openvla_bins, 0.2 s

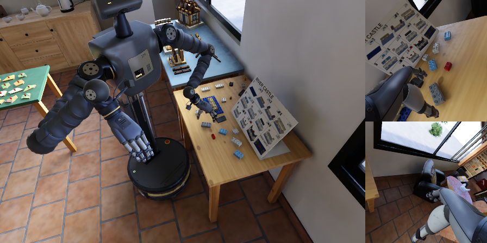R -151 81 732, 8 68 73, 74 45 -50, 96, tips 15 -12 123, 21 106 124, 4 106 125, -13 107 122, -28 104 102. L 151 -16 1379, 8 68 73, -97 -13 23, 89, tips 15 5 125, 24 -99 125, 6 -99 126, -10 -41 66, -21 -39 59. Base. Camera 1075, -8 -68 -73

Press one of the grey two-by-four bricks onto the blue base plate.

128 128 128 128 128 128 255 128 128 128 128 128 128 128 128 128 128 128 128 128 128 128 128 128 128 128 128 128 236 128 128 128 128 128 128 128 128 128 128 128 128 128 128 128 128 128 128
